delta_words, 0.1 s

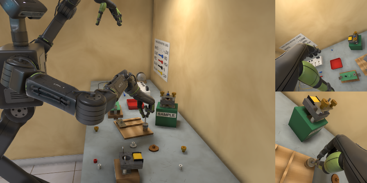R 49 435 944, 3 100 1, 98 -3 20, 0, tips 15 36 124, 16 53 126, 6 44 71, -10 40 64, -21 39 58. L -144 15 1123, -1 100 0, -90 0 -43, 96, tips 15 12 123, 21 -106 124, 4 -106 125, -13 -107 122, -28 -104 102. Base. Camera 530, 1 32 95, 100 -2 0

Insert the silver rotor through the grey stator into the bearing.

R right 0t501505499i501494498m500500498r500501497l500501497 B500500500
